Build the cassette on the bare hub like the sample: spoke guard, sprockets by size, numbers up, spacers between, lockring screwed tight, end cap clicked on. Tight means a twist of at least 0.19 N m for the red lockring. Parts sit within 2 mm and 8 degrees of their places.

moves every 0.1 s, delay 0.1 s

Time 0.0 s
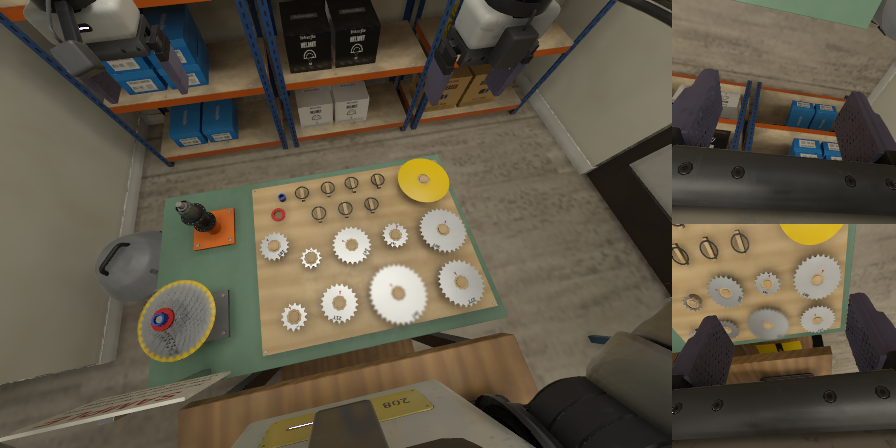C569 R552563334500600500598500520094e619531291 L428562333500600500402500479094e392529261

hold
R500498500 L500498500
R500492500e500492500 L500492500e500492500
R500483500e500483500 L500483500e500483500
R500475500e500476500 L500475500e500476500
R500471501e499475500 L500472501e501475500
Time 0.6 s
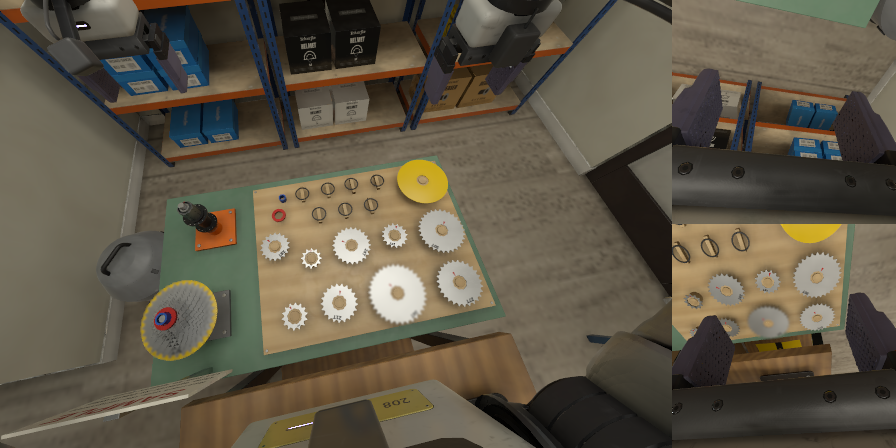C569 R552563334500600500598500520094e619531291 L428562333500600500402500479094e392529261

R500474500e499476500 L500474500e501476500
R500477500e500478500 L500477500e500478500
R500479500e500478500 L500479500e500478500
R500478500e500478500 L500478500e500478500
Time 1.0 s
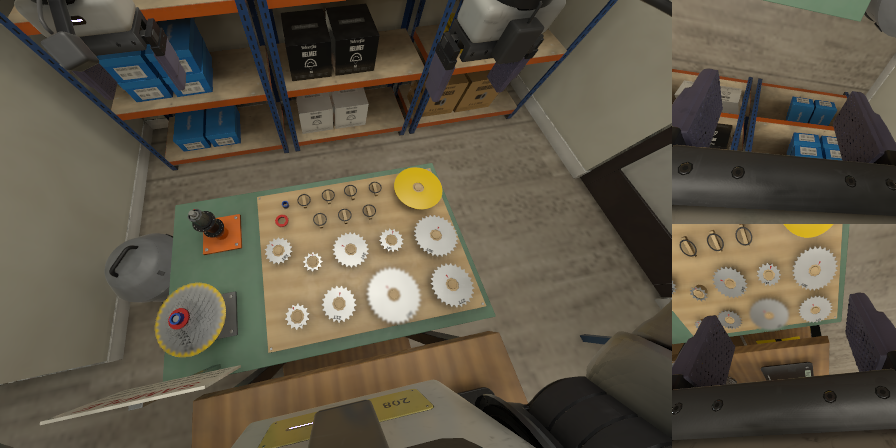C569 R552561334500600500598500520094e619531291 L428560333500600500402500480094e393528261

R500479500e500478500 L500479500e500478500
R500482500e501480500 L500482500e499480500
R500488500e501484500 L500488500e498484500
hold
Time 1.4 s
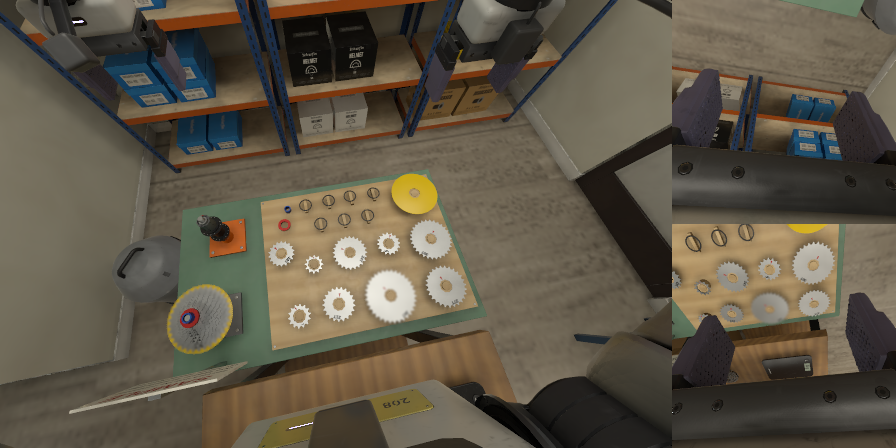C569 R552562334500600500598500520094e619531291 L428561333500600500402500480094e392528261

hold
hold
hold
hold
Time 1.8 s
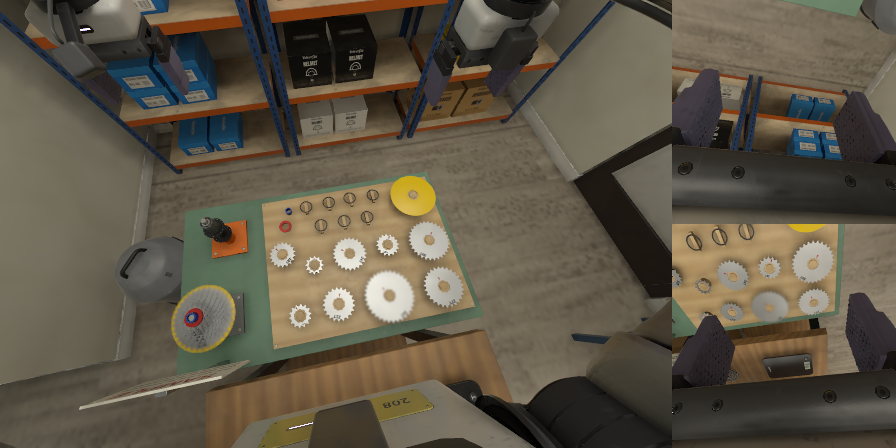C569 R552563334500600500598500520094e619531291 L428562333500600500402500479094e392529261

B500498500
B500490500
B500481500
B500480500
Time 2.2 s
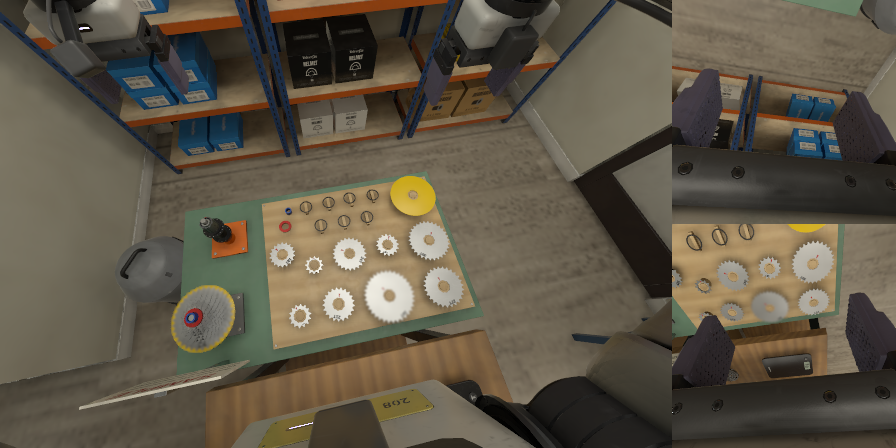C569 R552563334500600500598500520094e620531291 L428562333500600500402500480094e393529261

B500488500
hold
hold
hold
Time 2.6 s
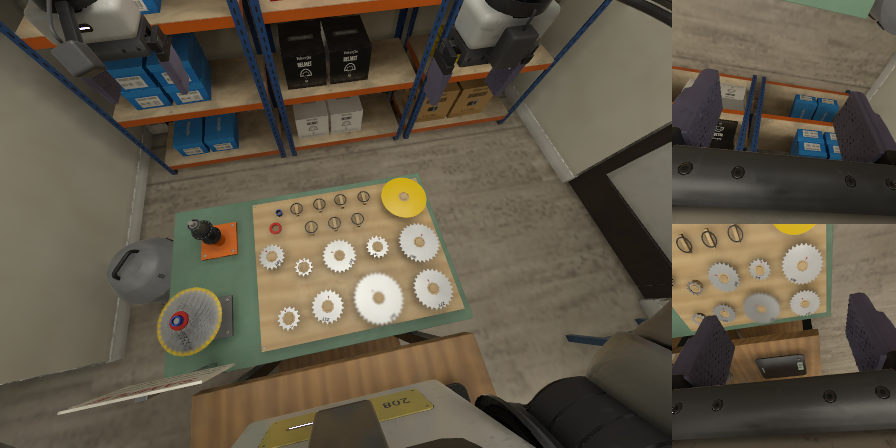C569 R552563335500600500598500520094e619531291 L429562333500600500402500480094e392529261

hold
hold
hold
hold
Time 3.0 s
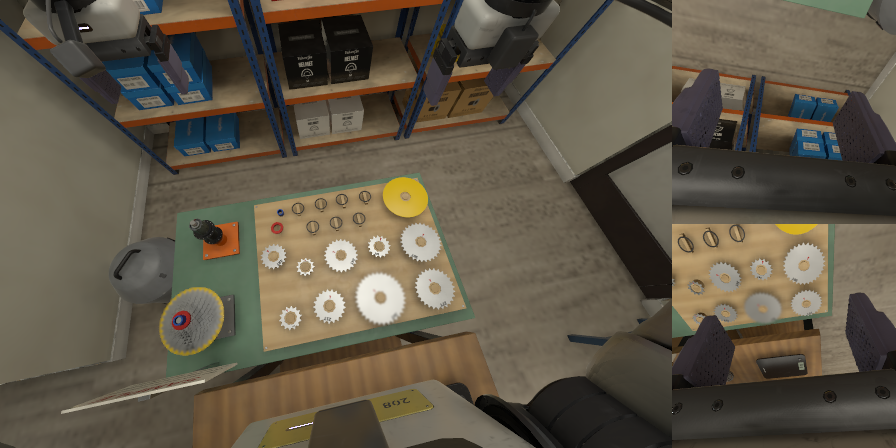C569 R552563334500600500598500520094e619531291 L428562333500600500402500480094e392529261

R499501500500500501500
R496502500499500503500
R492504499498500505500
R488505498497501508500
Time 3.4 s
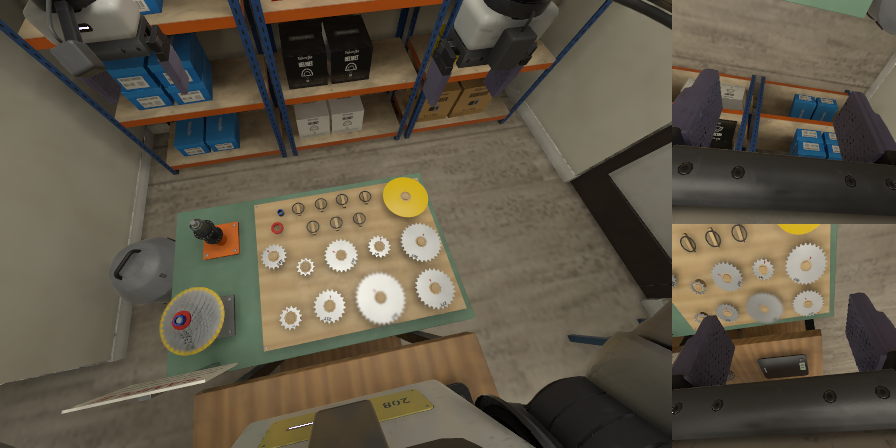C569 R551564334498600499598502520094e619532291 L428562333500600500402500480094e392529261

R483507497496502511500e500505502
R479507497494502514500e500505502
R475507497493503516500e500507503
R472506497492504518500e500509504
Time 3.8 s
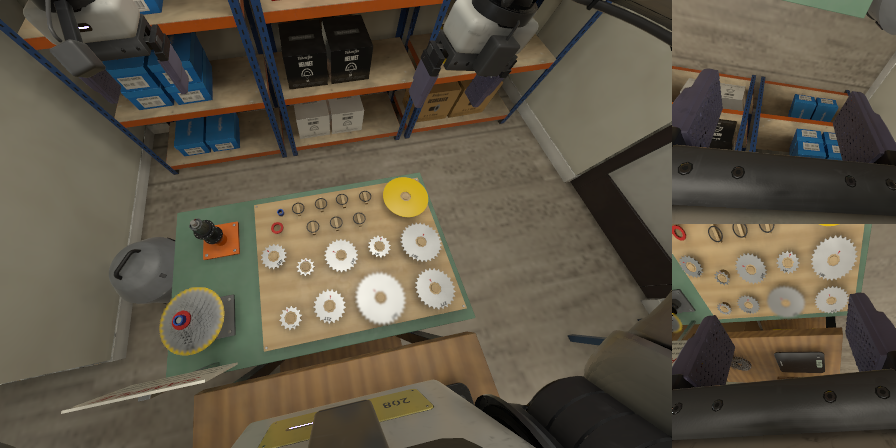C569 R544566333484598494597517518094e619533292 L428562333500600500402500479094e392529261

R469505497491506521500e501512504
R467503498490508524500e502514504
R466500500488510525500e502515504
R465496503486513527500e501516505
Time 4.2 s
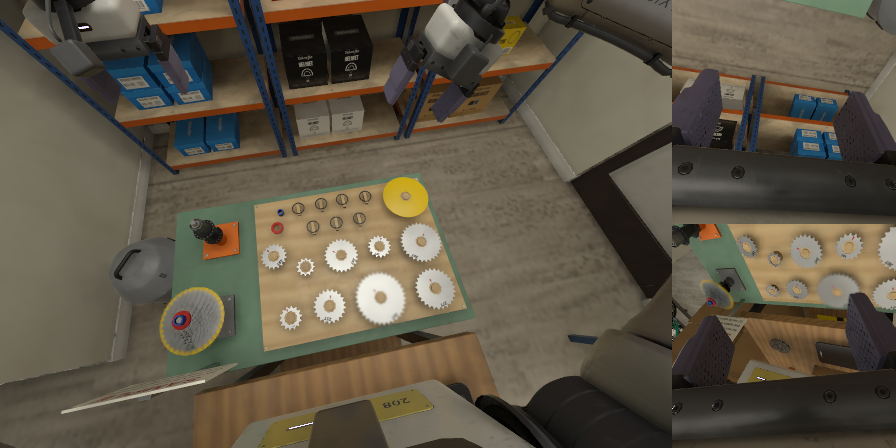C569 R532568332456588484589545506094e619538294 L428562333500600500402500480094e392529261

R466492506484515528500e501518505
R468489511483518528500e502519504
R471487517481520529500e501519504
R476487524479523529500e502520503
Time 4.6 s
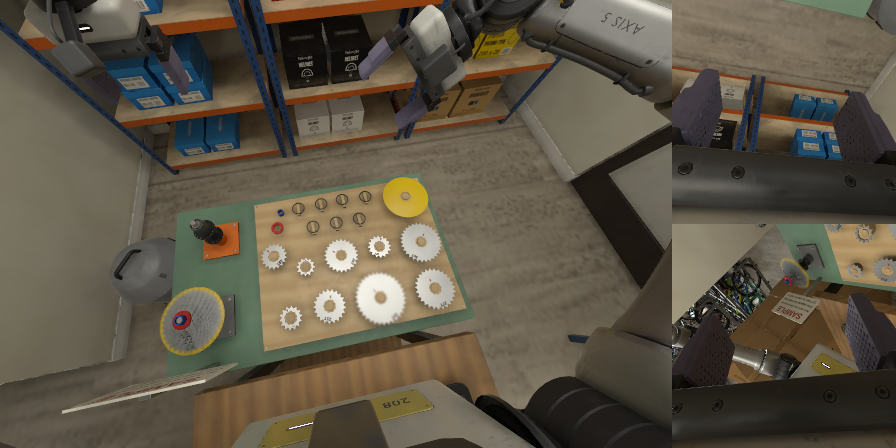C569 R518566334424561480565573477094e620545296 L428562333500600500402500480094e392529261

R483488532477526528500e502523503
R491491539475529527500e503524502
R499497546473531525500e503523501
R508505551471533523500e505523499
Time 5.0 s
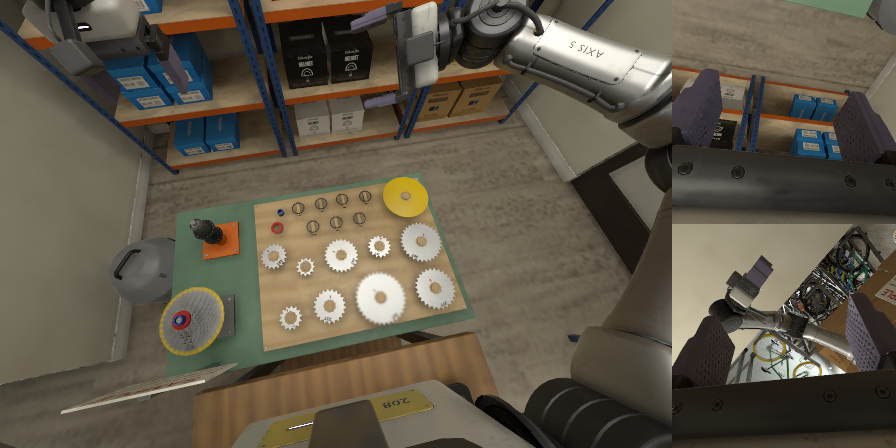C569 R510560346403523498519575437094e620553297 L428562333500600500402500479094e392529261

R516515554469535521500e504523499
R525526555468536519500e504524498
R532539553466536516500
R539550548465537513500
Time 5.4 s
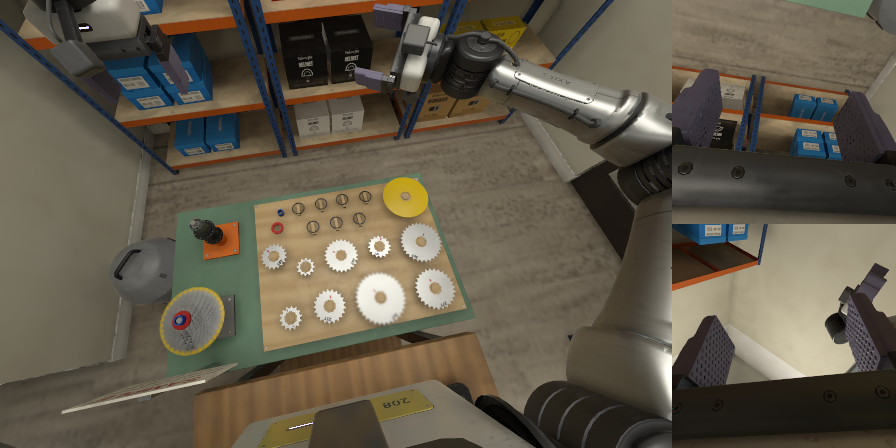C569 R516566368408503540465540415094e621562297 L428562333500600500402500480094e392529261

R543561539464537510500e504524496
R546571528463536508500e503526496
R549579516462535505500e504522495
R551582505461534504500e504520494
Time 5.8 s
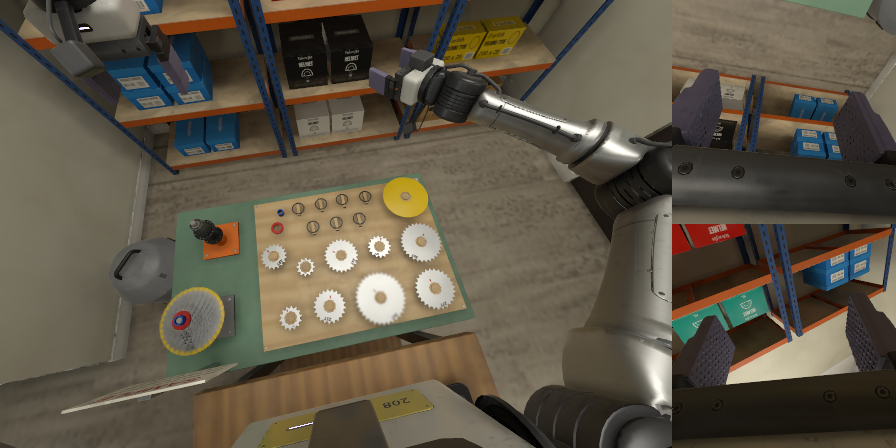C569 R532589384437521575423492437094e622572296 L428562333500600500402500479094e392529261

R551581493460533503500e504518494
R550575483459532503500e504514494
R547564476460530504500
R542550473464529505500
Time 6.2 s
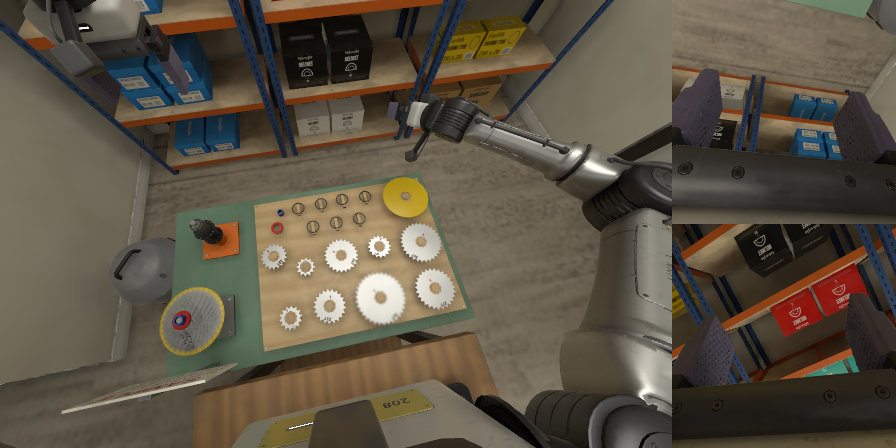C569 R553622383471562573406467491094e624579293 L428562333500600500402500480094e392529261

R536538472467527506500
R530528471470525506500
R525521471472522505500
R521517472475520505500e503496499
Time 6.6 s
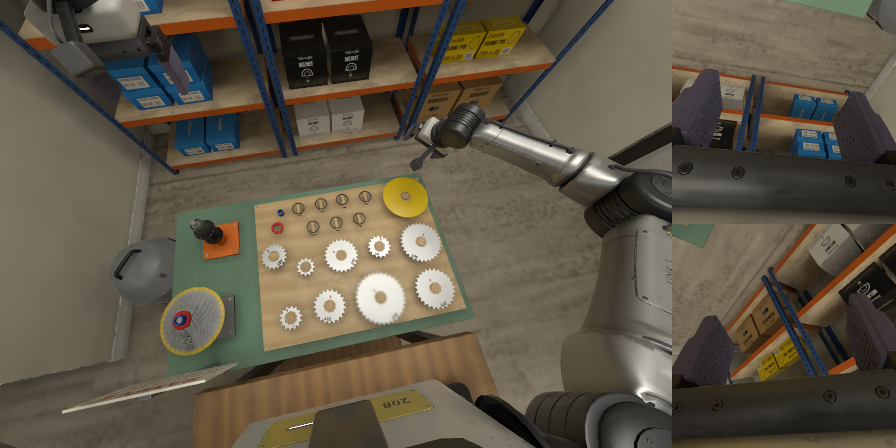C569 R569640370488591540418469547094e627581291 L428562333500600500402500480094e392529261

R517513474477518505500
R514508475479516504500
R510505477481514503500
R508504479483512503500
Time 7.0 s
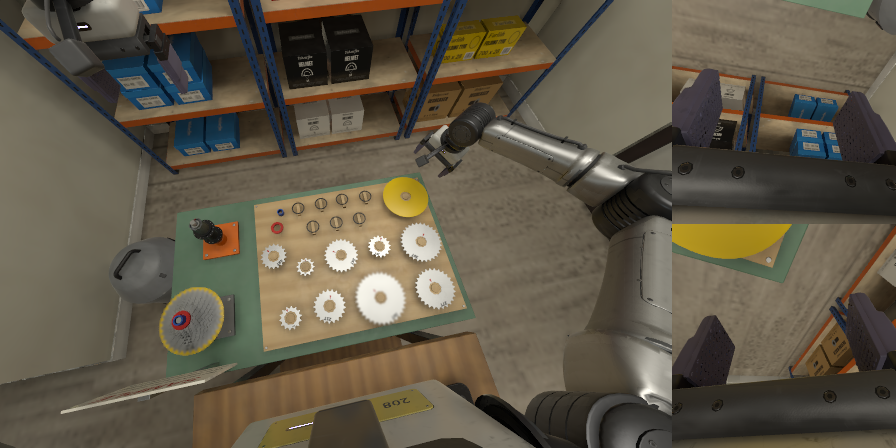C569 R575644361489598515432482571094e628579290 L428562333500600500402500479094e392529261

R506502483486510503500
R505501486489508502500e501496500
R503500489491506502500
R502500492494504501500
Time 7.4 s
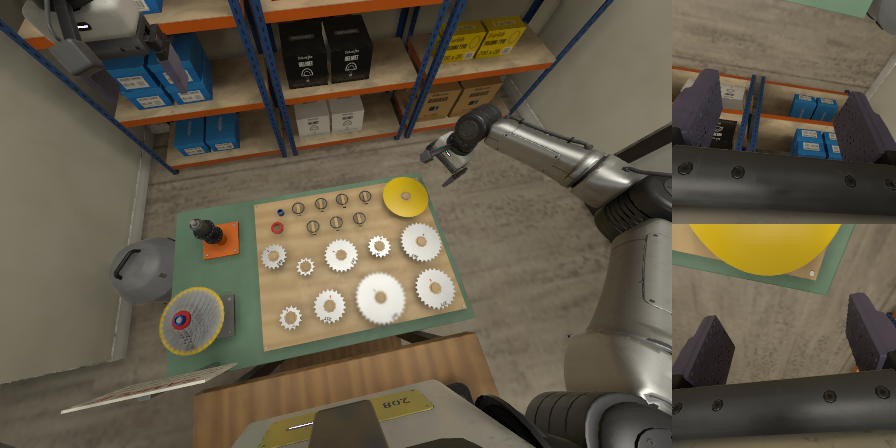C569 R578646353487599496444495583094e629579289 L428562333500600500402500480094e392529261

R501500496496502501500
hold
hold
R500500500 L508506500500503500500
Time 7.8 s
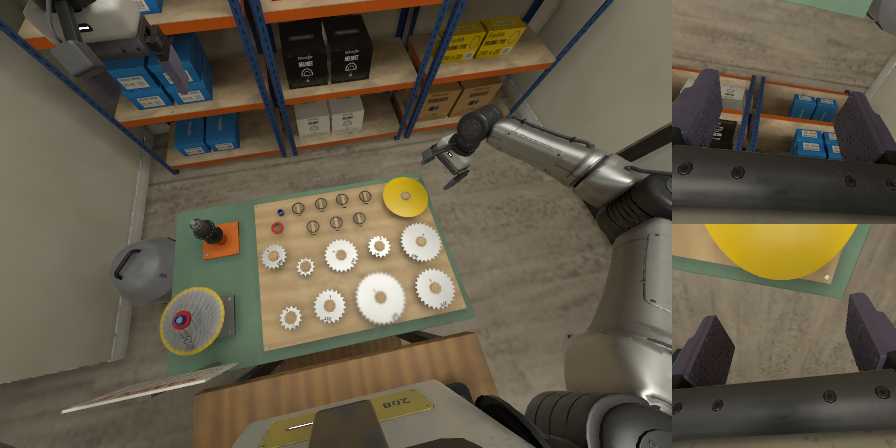C569 R579646351485598491448500585094e629579289 L428562333500600500402500480094e392529261

L518514499501506500495
L530523498502509500500
L538528497502512500492
L544533497502514500500e512509514
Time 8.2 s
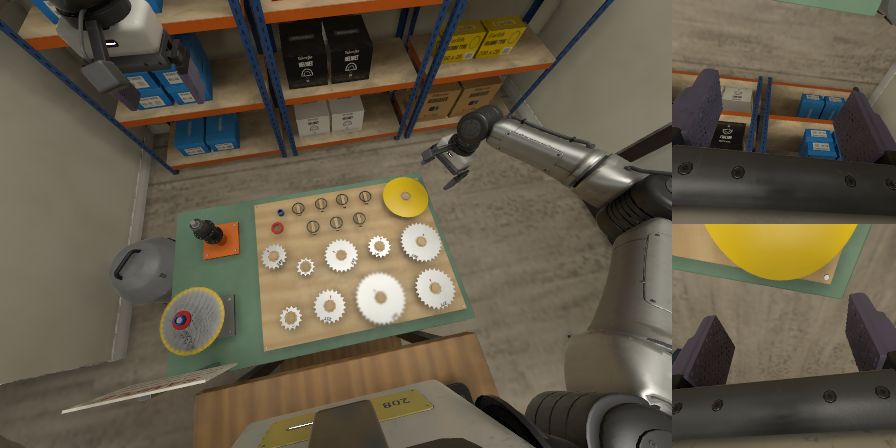C569 R579646351485598491447500585094e629579289 L435567332500600501401500487093e393531262

L545534497502514500497
L546534497502514500500
L546534497502515500496
L546534497502515499500
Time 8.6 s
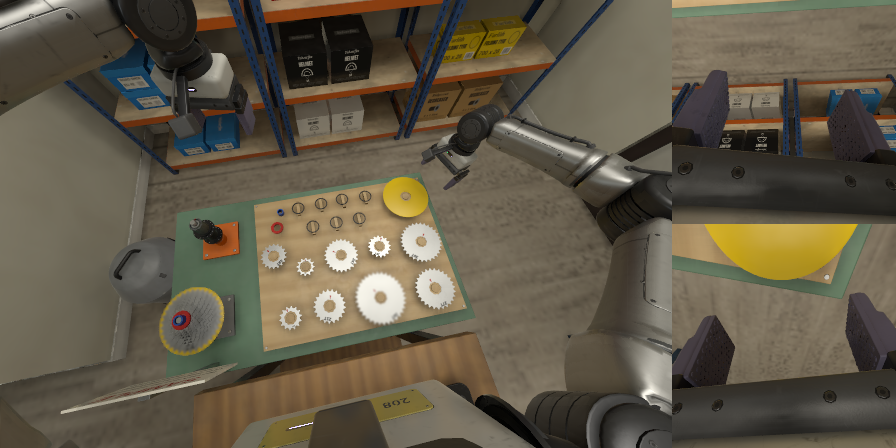C569 R579645351485598491447500585094e629579289 L453580331500600504400500506083e398535269

L546534497502515499497e523513519
L546534497502514499500e525514519
L545534497502514499496e527516519
L545535497502514499500e528518518
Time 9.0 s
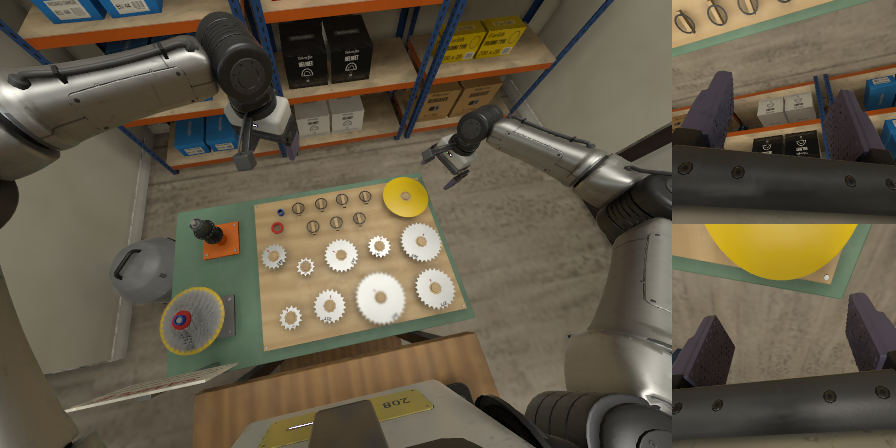C569 R579646351485598491447500585094e629579289 L472595331502600507404500527076e408541277

L546534497502515499497e530518517
L546534497502515499500e532518516
L546535497502515499497
L546534497502514499500
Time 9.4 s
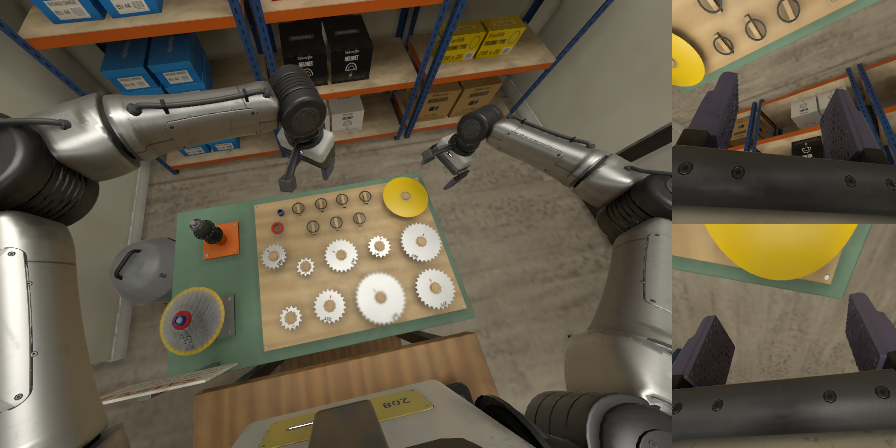C569 R579646351485598491447500585094e629579289 L491609330504600508412500547069e420549284

L546534497502514498496
L546534497502514498500
L545534497502515498497
L546534496502515498500e540523506
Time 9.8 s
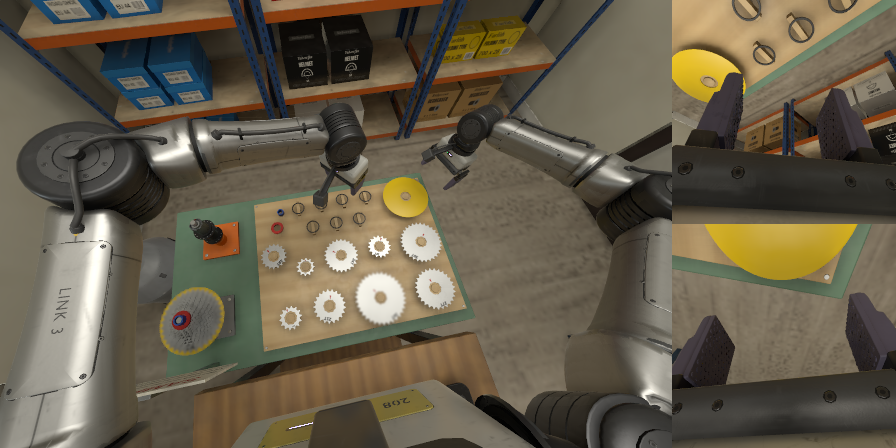C569 R579646351485598491447500585094e629579289 L510623329508599510423500564062e434559289

Re500500500 L546534496502514498497e541523503
L545533497502514498500e542524501
L542532497501513499500
L533525498501511499500
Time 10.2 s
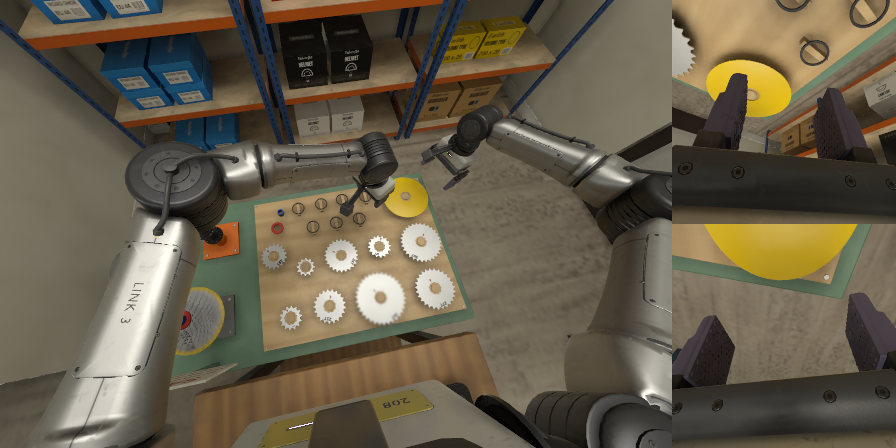C569 R579646351485598491447500585094e629579289 L529637327512599510438500578056e451569291

L524518498501508499500
L512509500501504499500
L504504500501501499497
L500500501500500500497
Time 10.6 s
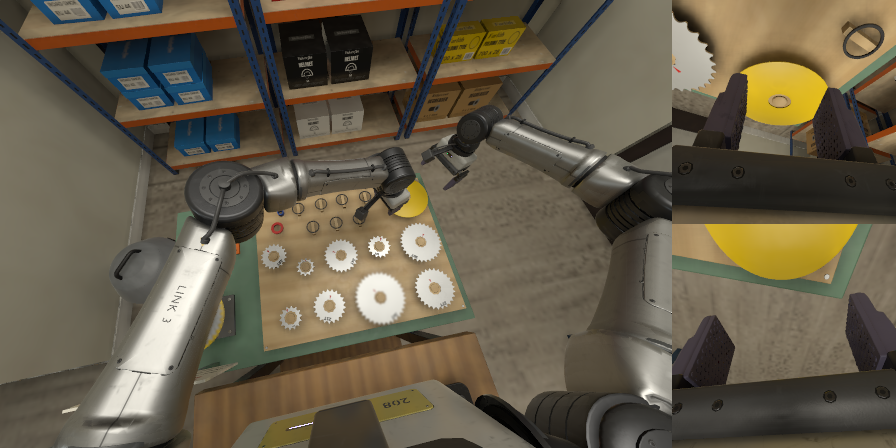C569 R579646351485598491447500585094e629579289 L539646327515599509448500585056e462576290

L499500500500500500497
hold
L500500500
hold
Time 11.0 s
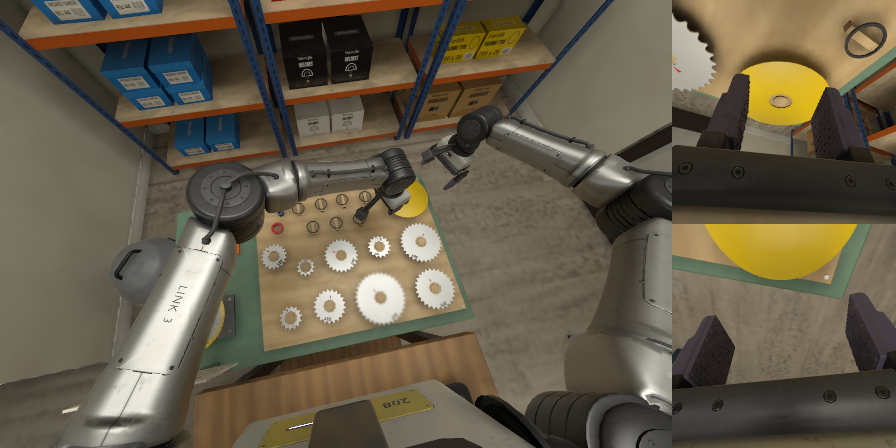C569 R579646351485598491447500585094e629579289 L539646327515598509448500585053e461576290

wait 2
R500507501500500500460 L500508502
R500515503 L500516503
R500522503 L500523504
R500525504 L501524504
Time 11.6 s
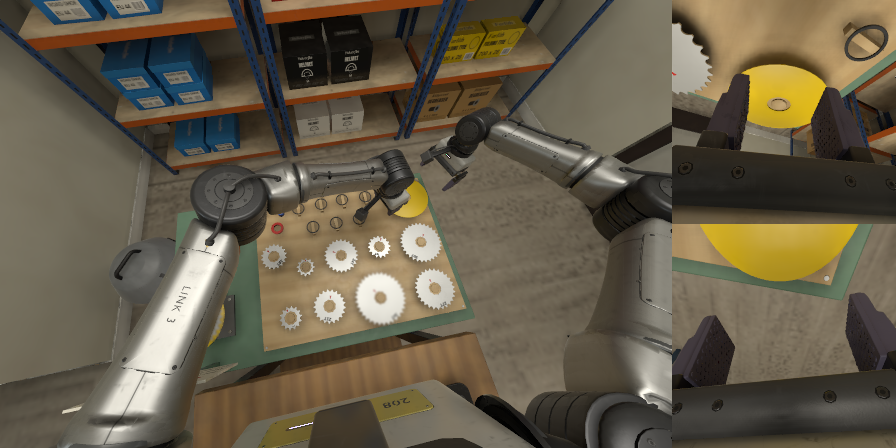C569 R579649352485598491448500585092e628581290 L539649327515598509448500585053e462579289

R501526504501500499500 L501526505
R500526504 L501526505
R500524503 L501525504e510513495
R500522503 L501521502
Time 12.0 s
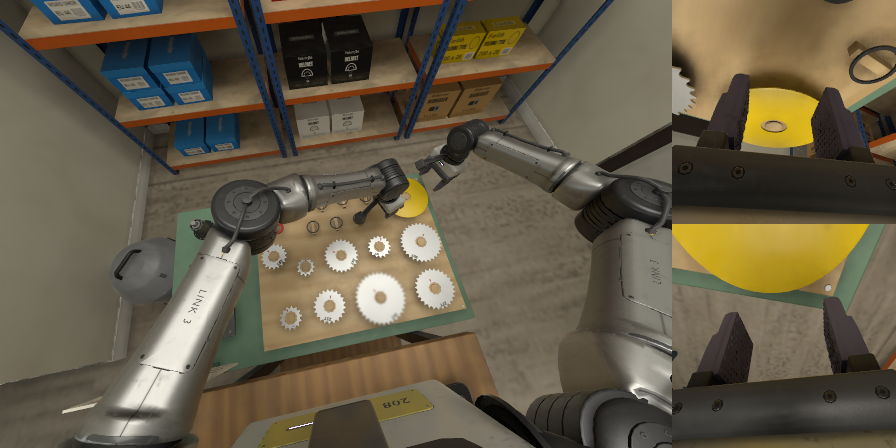C569 R579659353486599491447500585056e625585291 L540659329515598509448500585053e466586287

R499516501500500500500 L502515502
R498510499 L502510502
R496505498 L503505502
R495501497 L505501503
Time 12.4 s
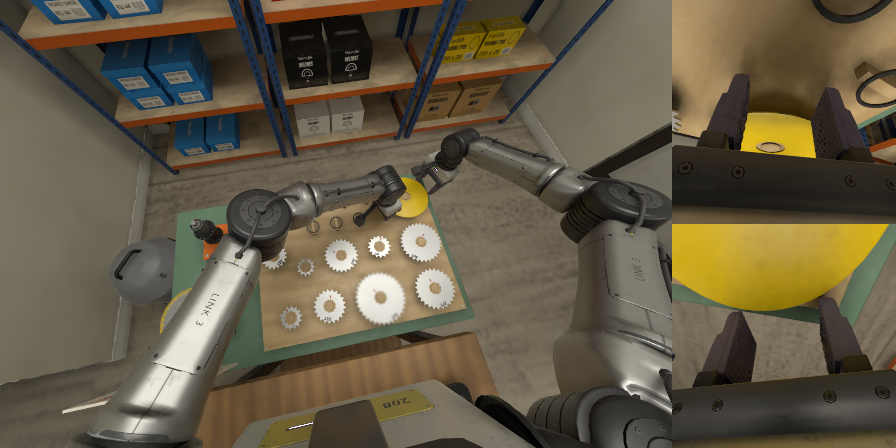C569 R579666354486599491447500585054e622589292 L540666330515598509448500585053e469590286

L504500502
L504499500
R496493499 L504492499
R496486499 L503485499
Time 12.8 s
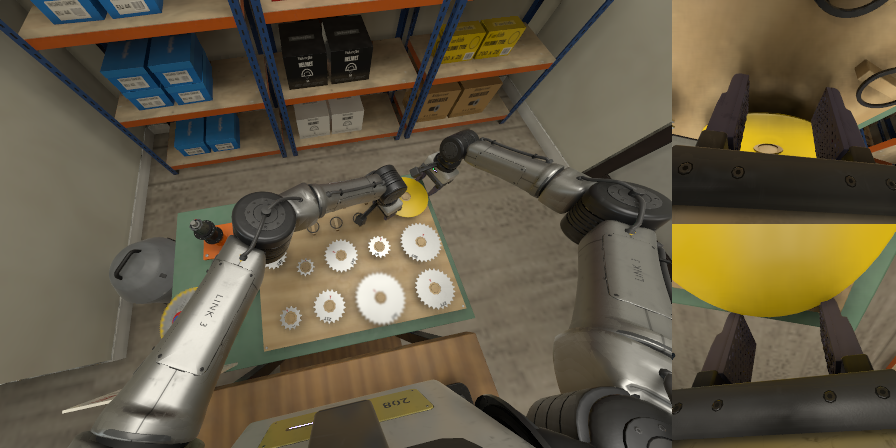C569 R578666353486599491447500585054e623589292 L541666331514599509447500585054e471591285

R496480500 L503481500
R496481501 L504481500
R496488500 L504488499
L504494499
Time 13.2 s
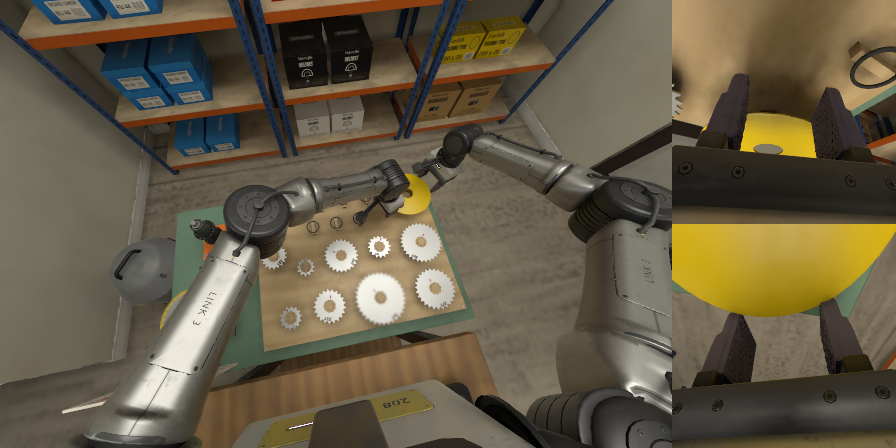C569 R578660353487599491447500585055e624586291 L541660331514599509447499585054e469587287

hold
hold
R487497497500502501500e498496503 L494496498500502499500
R477494493500503501500 L482494496500503499500
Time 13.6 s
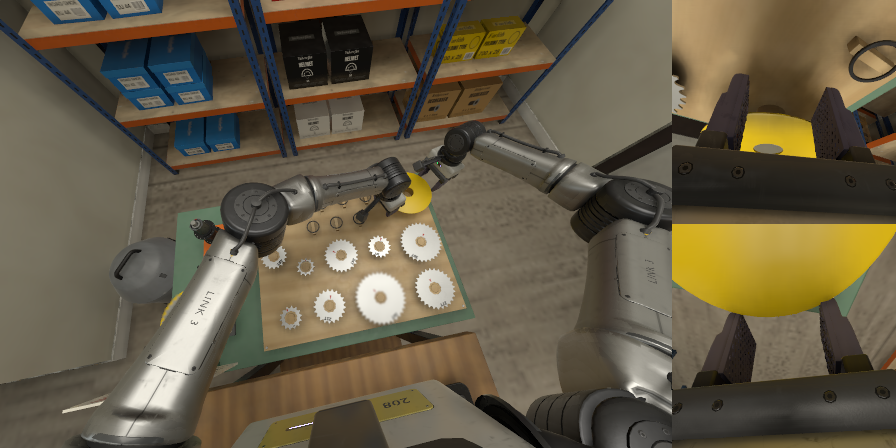C569 R578659353487599491447500585055e625586291 L541659331514599509447500585054e469586287

R462490490500504501500 L467490494500504499500e460486508
R453489487499505501500 L457488493500505499500e450483507
R447486485500505501500 L450485492500506499500e445481505
R445486484500506501500 L449485491500506499500
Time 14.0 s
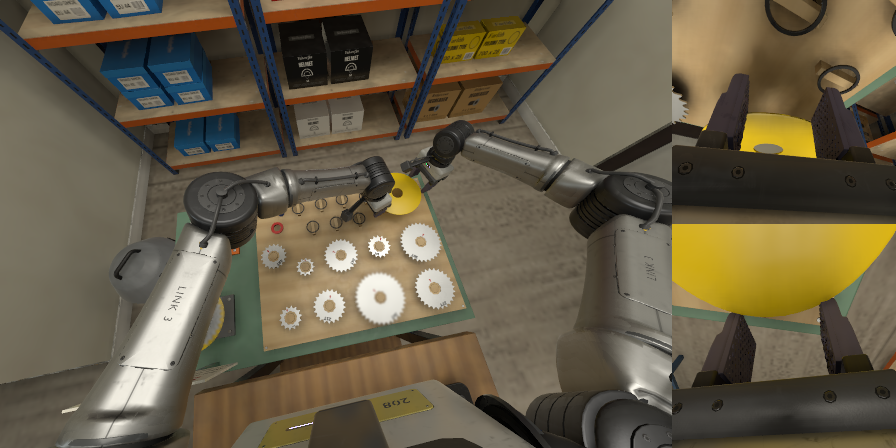C569 R567656349486599492451500587055e622584294 L528656329514599509450499587054e454581290

R444485483500506501500 L448485490500506499500
R444485483499506502500 L448485490500506499500
R444485483499506502500e476498516 L448484491500507499500e448483490
R444485484500506501500e473497517 L448485491500506499500e450483487
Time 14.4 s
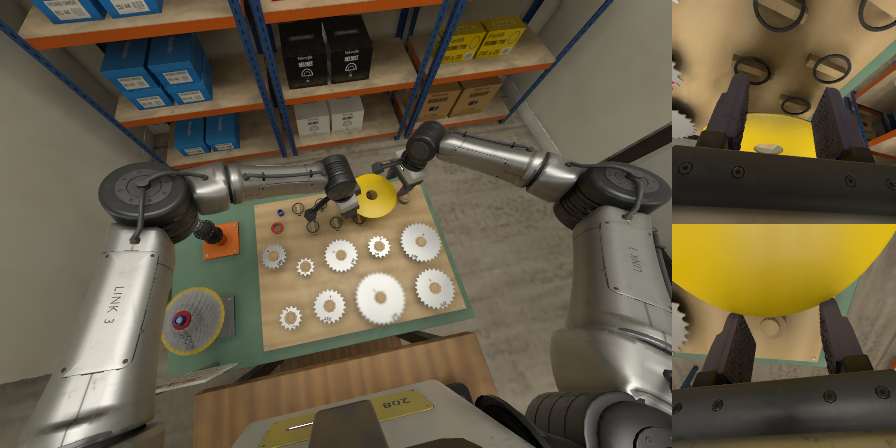C569 R546650343486599493457500590055e616584298 L506650325515599508457499590054e431575288

R444485484500506501500e470497517 L448485491500506499500e450485485
R443485483500506501500 L448485490499506500500e451487480
R444485483499506501500 L448485490499507500500e454488478
R444484483500506501500 L448485491500507499500e455487476
